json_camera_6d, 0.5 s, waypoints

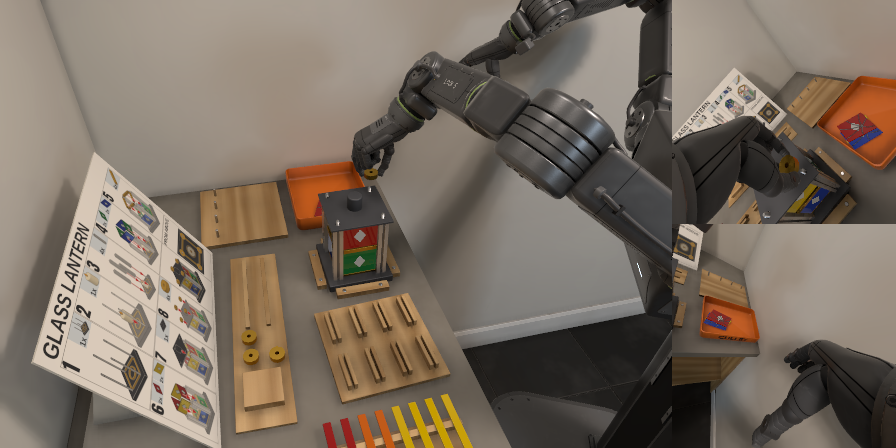R 287 -271 1022, 1 77 63, -85 -33 42, 81, tips 13 -10 103, 18 89 104, 3 90 105, -11 90 102, -24 88 86. L 63 -97 907, 0 77 64, 100 -3 3, 11, tips 12 -22 104, 13 -55 105, 5 -38 52, -9 -36 47, -18 -35 43. Base. Camera 695, -1 -77 -64
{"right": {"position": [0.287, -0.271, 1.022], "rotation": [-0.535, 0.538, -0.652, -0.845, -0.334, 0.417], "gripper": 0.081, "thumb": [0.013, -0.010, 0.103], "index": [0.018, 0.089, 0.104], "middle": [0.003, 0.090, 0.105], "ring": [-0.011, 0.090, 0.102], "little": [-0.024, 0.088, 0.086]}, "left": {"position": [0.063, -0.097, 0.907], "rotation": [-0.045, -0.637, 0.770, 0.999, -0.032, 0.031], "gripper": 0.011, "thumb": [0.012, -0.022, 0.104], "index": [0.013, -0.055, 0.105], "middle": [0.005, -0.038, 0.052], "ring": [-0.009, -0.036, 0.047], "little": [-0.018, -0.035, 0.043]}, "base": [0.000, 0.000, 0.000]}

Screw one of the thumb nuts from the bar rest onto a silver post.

{"right": {"position": [0.286, -0.271, 1.022], "rotation": [-0.535, 0.538, -0.652, -0.845, -0.334, 0.417], "gripper": 0.081, "thumb": [0.013, -0.010, 0.103], "index": [0.018, 0.089, 0.104], "middle": [0.003, 0.090, 0.105], "ring": [-0.011, 0.090, 0.102], "little": [-0.024, 0.088, 0.086]}, "left": {"position": [0.063, -0.084, 0.918], "rotation": [-0.045, -0.637, 0.770, 0.999, -0.032, 0.032], "gripper": 0.000, "thumb": [0.014, -0.035, 0.100], "index": [0.014, -0.043, 0.101], "middle": [0.005, -0.038, 0.052], "ring": [-0.009, -0.035, 0.047], "little": [-0.018, -0.034, 0.043]}, "base": [0.000, 0.000, 0.001]}
